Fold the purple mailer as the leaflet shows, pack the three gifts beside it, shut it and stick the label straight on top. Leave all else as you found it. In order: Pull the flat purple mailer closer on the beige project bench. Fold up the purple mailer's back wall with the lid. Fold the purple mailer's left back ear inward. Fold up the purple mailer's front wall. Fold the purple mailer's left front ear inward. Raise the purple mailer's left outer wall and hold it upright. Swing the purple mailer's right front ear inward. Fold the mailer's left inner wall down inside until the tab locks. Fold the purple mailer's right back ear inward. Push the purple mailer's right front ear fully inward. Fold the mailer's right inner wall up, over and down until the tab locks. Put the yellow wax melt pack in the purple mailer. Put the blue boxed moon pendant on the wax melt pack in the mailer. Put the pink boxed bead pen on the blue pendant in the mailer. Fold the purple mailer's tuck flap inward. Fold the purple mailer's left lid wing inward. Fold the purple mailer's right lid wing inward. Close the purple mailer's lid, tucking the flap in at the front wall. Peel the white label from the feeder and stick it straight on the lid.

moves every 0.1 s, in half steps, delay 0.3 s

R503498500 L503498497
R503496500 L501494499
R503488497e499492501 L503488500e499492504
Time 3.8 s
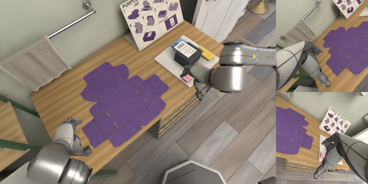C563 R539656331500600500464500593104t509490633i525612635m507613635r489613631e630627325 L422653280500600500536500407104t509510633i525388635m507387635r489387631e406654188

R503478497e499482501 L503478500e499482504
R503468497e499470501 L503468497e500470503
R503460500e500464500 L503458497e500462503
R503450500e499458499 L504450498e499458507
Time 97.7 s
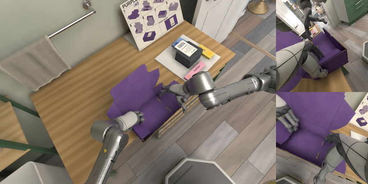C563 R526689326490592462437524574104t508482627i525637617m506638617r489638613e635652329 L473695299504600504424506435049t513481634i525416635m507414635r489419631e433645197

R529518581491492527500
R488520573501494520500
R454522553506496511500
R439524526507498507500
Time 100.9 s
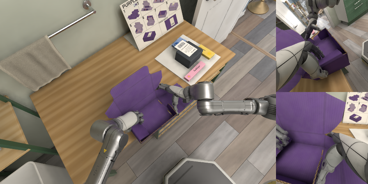C563 R512698329455584469450505586104t506463617i525643611m506635620r489636616e633677307 L472695299505600505423507437053t513486634i525418635m507416635r489420631e433645197

Rm500496503r500506495 Lt501491499i500503499m500501500r500499500
Rm500499500 Lt502485499i499505500m500502500r500503500
L504498498501500499500t502480498i499505499m500502499
Lt502481499
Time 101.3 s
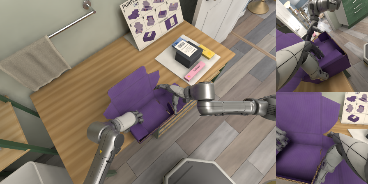C563 R512697329455584469451506587104t506469622i525643611m506629626r489636615e633677306 L472694299510599508422513438060t512492634i525418635m507415635r489417631e433646196

Lt502483499
Rt500505503r500499500 Lt501485499
Ri500498502m500498501 Lt501485499i500502500
Rt499509504i500496503m500497501r500499501 Lt501485499
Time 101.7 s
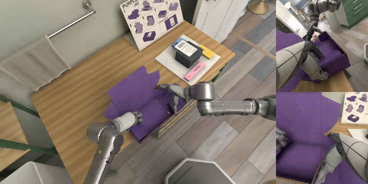C563 R512697329455584469451506587104t506468622i525643611m506629625r489637615e633677306 L472694299510599509422513438054t512489634i524421635m507417634r489421631e433646195

R500500497t499507503m501498500r500501500 L504496498504500496500t500493500i500501500
R503504497501502501500t499501500i500499500m501505495r500503497 L497492494507502490500t500500499i500500499
R506506497t499494495i500502498m501509492r500506494 L492488490512504484500t500499500i500500499
R508508497504502501500t499491493i500503498m500512489r500506494 L488486489515504481500t500499500i500501500
Rt499492493m500510492 L487488488517502478500i500500501
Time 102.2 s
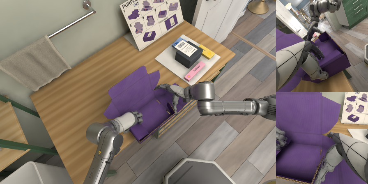C563 R513697329454583469451505587104t506469622i525639614m506629624r489637614e633677306 L471693299513599511422517439055t512490634i524421635m507417634r489421631e433646194

R503502497t500495495i499501499m500506495 L488486489520502472500
R498502496t500497496 L491488492520500475500i500501500
R492502490i499500500e490500505
R487502485499500499500e483502504 Lt500497500
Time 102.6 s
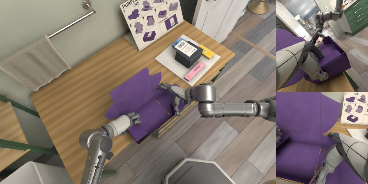C563 R514698329454584471452503588104t506461615i525643611m507642613r489643608e634678304 L469690297529593522425536444056t512491634i524420635m507417634r489421631e434650188

R484502485e479506500
R484504485497500500500e477508498 Lt501496500
R484504485499502499500i500499502
R487502488499502499500 Li500502499
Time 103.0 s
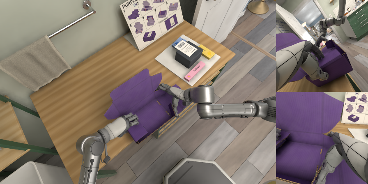C563 R511699327454584471452504587104t506460614i524644611m507643612r489643608e632678305 L469689297534590527428543446056t512491634i524420635m507417634r489421631e435652186

Ri501498502 Lt501495500
R497500494 Li500499501m500499501r500494500
Ri501498501 Lt501488500i500501501m500501500r500497500
Lt501488500r500502500
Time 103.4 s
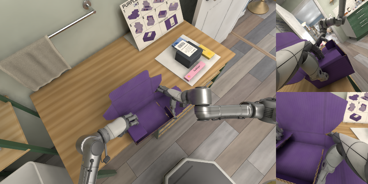C563 R509699325454584470452506587104t506460614i524644612m507643612r489643608e629679304 L468689297534590526428543446057t511493634i524422634m507417634r489421631e435652186

Rt500498498i500498501 Lt501489500r500505500
Lt501489500
Lt501490500
Lt501490500
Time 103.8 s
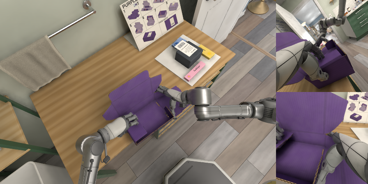C563 R509700325454584469452506587104t506460614i525642612m507643612r489643608e629679304 L468689297533591526428542446056t512492634i524422635m507418635r489421631e435652186

Lt501490500
Rt500499499m500499501r500499501 Lt501490500
Rt500502502i500501500m500495505r500495505 Lt501490500
Rt500503502 Lt501490500
Rm500495505r500495505 Lt501490500
Rm500496504r500495504 Lt501490500
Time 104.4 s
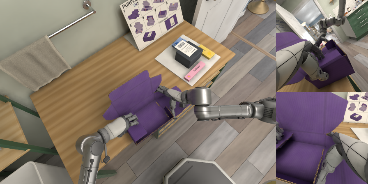C563 R509700325455584469452506587104t506460614i525642612m507642613r489643609e629679304 L468689297533591526428542446056t512492634i524422635m507418635r489422631e435652186

Lt501490500
Rt500501500i500498501m500499500 Lt501490500
Rt499505503i500495503m500498500r500499500 Lt501490500
Rt499505504 Lt500490500
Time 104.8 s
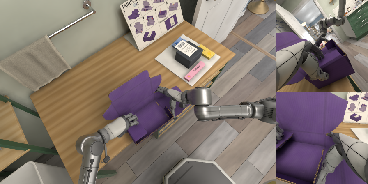C563 R509699325454584470452505587104t506461615i525643612m507636619r489637614e629680304 L468689297533591526428542446056t512492634i524422635m507418635r489422631e435652186

Rt499505504 Lt500490500
Rt499505504r500501500 Lt500490500
Rt499505504 Lt500490500
Rt499505503 Lt500490500
Rt499505503 Lt500491500
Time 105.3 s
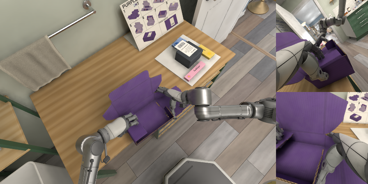C563 R509699325454584470452505587104t506461615i525639614m507634620r489638614e629679304 L468689297533591526428542446056t512492634i524422635m507418635r489422631e435652186

Rt499505503 Lt500492500m500499501
Rt499505504 Lt500492500i501500500
Rt499505504i500498502m500499501 Lt500491500i500501500
Rt499505504 Lt500491500m500501500
Rt499505504 Lt500491500
Rt499505503 Lt500492500
Rt499505503 L501500499501502496500t500496500i501500500m500499500
Rt499505503 L500502497503504494500t500501500i500499500
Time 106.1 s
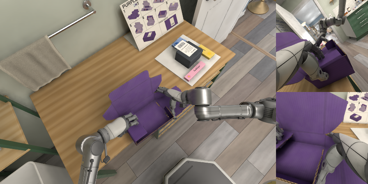C563 R509699325454584470452505587104t506461615i525639615m507633620r489638614e629679304 L468689297533591526428542446056t512492634i525422635m507418635r489422631e435652186

L497504497503504494500r500499500
Rt499505503i500498502m500499501 L494504497503504494500t500501500i500499500m500498500
Rt499504503i500497502m500498501 L493504496505504494500i500498500r500498500
Rt499504503m500498502 L493504496505504494500t500501500i500497500m500497500r500497500
Rt499504502i500497502 L493502496504504496500t500502500i500497500
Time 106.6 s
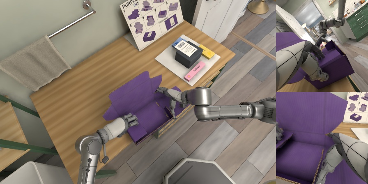C563 R509699325454584470452505587104t506463616i525638615m507633620r489638614e629680304 L468690297537589527428546448059t511494634i525421635m507417635r489422631e436653186

Rt499503502m500499501r500499500 L494502497504504496500t500501500i500499500m500499500r500499500
Rt499503502i500498502m500498501 L497504497505504491500t499503500i500496500m500496500r500496500
Rt499503502i500498502m500498501 L497506497508502488500t499505500i500488500m500490500r500489500
Rt499504502i500497503m500497502r500501500 L497506497509500487500i500481500m500490500r500485500
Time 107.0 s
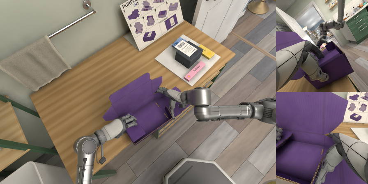C563 R508700325454584470452505588104t506466618i525635617m507631622r489637614e629680304 L466690296541587528428550452063t511495634i525418635m507414635r489419631e437655187

Rt499504502m500497502 L498508496509500487500i500482499r500488500
Rt499504502i500497502m500498502 L498508496511500485500i500492499
Rt499503502i500498502m500498502r500499500 L499508499511500485500t500494501i500503500m500502500r500499500
Rt499503502i500498502 L500510497509500484500t501486501i500511501m499505500r500504500
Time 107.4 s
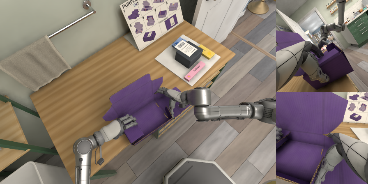C563 R508700325454584470452505588104t506469620i525633620m507629624r489637614e629680304 L465692296549581533432559455081t510500634i525402635m507404635r489406631e440659187

Rt499503502 L500508497509500484500t501478500i499514501m499507499r500505500
Rt499503502i500498502m500499501r500501500 L503506500507500490500t500483501i500508501m500505500
Rt499504502 L504502501504500496500t500494500i500501500m501500500
Rt499504502i500497501m500499501 L507500501t499498500i500497500m500497500
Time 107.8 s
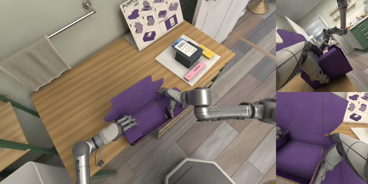C563 R509699325454584470452505588104t507471622i525632621m507627626r489636614e629680304 L465693296557573538439568460076t511497634i525405635m506405635r489405631e443663187

Rt499504502i500497501r500499500 Lt499498500e499496507
Rt499503502m500499500 Lt499498500i500498500
Rt499503502 Lt499499500i500498500
Rt499503502r500501500 Lt499500500i500498500m500499500
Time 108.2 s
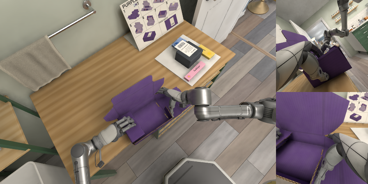C563 R509699325454584470452505588104t507471622i525630622m507626627r489638614e629679304 L465694296559570540441571462071t511494634i524407636m507407635r489408631e444664187

Rt499503502 L504500501497502503500t500496500i500501500m500501500
Rt499503502 L501500501492502509500t500495501m500501500
Rt499503502r500499500 L500498503489502515500t500493500i500504500m500503500r500503500
Rt499503502 L500496503490502517500t500493500i500504500m500503500
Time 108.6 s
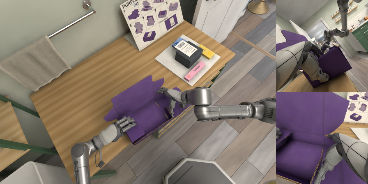C563 R509699325455584470452506587104t507471622i525630622m507625627r489637614e629679304 L465694296559570540441571462075t511496634i524405636m506405635r489408631e444663188

Rt499503501 L501496501490502517500t500494500m500503500r500503500
Rt499503501r500501500 L501496501490502517500t500493500i500503500m500503500r500503500
R501500499500500500500t499502501 L501496501490502517500t500493500i500504500m500504500r500504500
Rt499502501 L501498501490502517500t499494500i500504500
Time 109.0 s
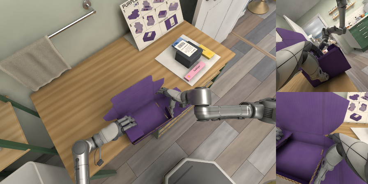C563 R509700325454584470452506588104t507472624i525629622m507625627r489636614e629679304 L464694296552579534434562458068t512492634i524408636m506408635r489410631e440659188

Rt499502501r500499500 L501500501490502517500t499494500i500504500m500504500r500503500
Rt499501501 L501500501490500517500t499494500i500504500m500504500r500503500
Rt499501501 L503500500490500517500t499494499i500505499m500504500r500504500
Rt499501500r500501500 L503500500490500517500t499494499m500504500r500504500
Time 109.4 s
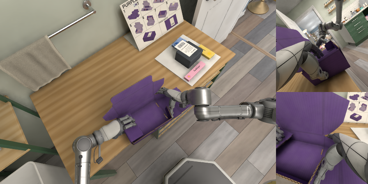C563 R509700325455584470452506587104t507473624i525629622m507625627r489638614e629679304 L464694296542587527426550455060t512488634i524412636m506412635r489414631e437654190

Rt499501500 L504502498488500519500t498494499i500504500m500504500r500504500
Rt499501500i499499501m500499501 L503502500488500519500t498494499i500504500m500504500r500504500
Rt499502501i499497503m500497502r500499500 L504502501490500517500t498494499i500504500m500504500e488476516
Rt499503502i499496503 L504502501490500517500t498493500i500503500r500503500
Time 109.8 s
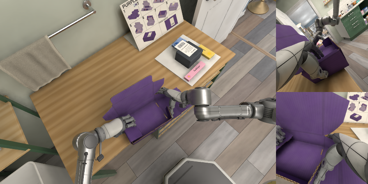C563 R509700325455584470452506587104t507475626i525629622m507625627r489637614e629679304 L463695296531593520421537451052t513484634i524416635m506416635r489419631e435650191

Rt499504502 L506502500490500517500t497493499i500503500m500503500r500503500
Rt499504502m500499501r500501500 L506502500490500517500t497491499i500503500m501503500r500503500
Rt499503502 L506506500490500517500t497490499i500504500m501504500r500501500
Rt499503501 L504508501490500517500t497489499i500504500
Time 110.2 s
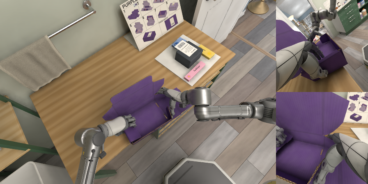C563 R509699325455584470452505587104t507475626i525628624m506622629r489636614e629679304 L463696296519598512417522449045t513481634i524420635m506420635r489423631e433646194

Rt499503501r500499500 L504512501491500513500t496488498i500504499m500504499r500501500
Rt499503501r500499501 L503514500493500507500t496488498i500506499m499505499
Rt499503501 L501512499497500503500t496487497i500506499m499505499
R499500499t499503501 L503508497t496487497i500505499m500504500r500501500
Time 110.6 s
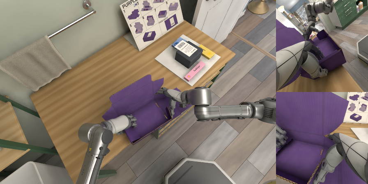C563 R509699325455584470452505587104t507476627i525627625m506622629r489638614e629679304 L463697296507600505415508448038t514477634i524424635m507423635r489424631e432643197

Rt499503501r500499501 Lt495486497i500504500m500503500r500502500
Rt499503501 Lt495485497i500504500m500503500
Rt499503501 Lt495484496i500505499m500503499r500502500
Rt499503501r500499501 L504502498499500501500t495482495i500506498m500504499r500502500
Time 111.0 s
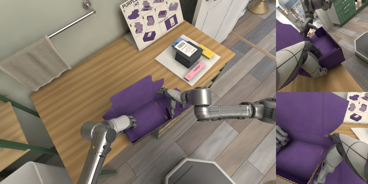C563 R508699325455584470452505587104t507475627i525627625m506621629r489636615e629679304 L463699296504600503415505447029t515474633i525429634m506429634r489426631e432644198

Rt499504501 L501504499497500506500t495481495m500504499
R500500497t499504502i500498502 L501504499496500507500t494482495i499505499r500502500
L501506499496500507500t494482495i499505499m500503500r500502500
Rt499504502i500497502m500499501r500499501 L501506499t493482495i499506499m500504500r500503499
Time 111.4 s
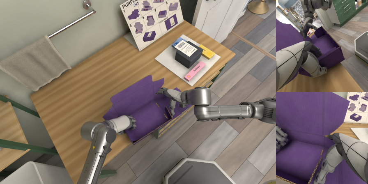C563 R509699325454584470452505587104t507475626i524627625m506621629r489635616e629679304 L463700296503600502415503447022t515470633i525433634m506432634r489428631e432643198

L503504500499500501500t493482494i499506498m500504499
L503502500501500496500t493481494i499506499m500504499r500502500
L503500500505502488500t493480493i499507498m500504499r500501500
Rt499504501r500499501 L503498497509502484500t492480493m500504499r500501500
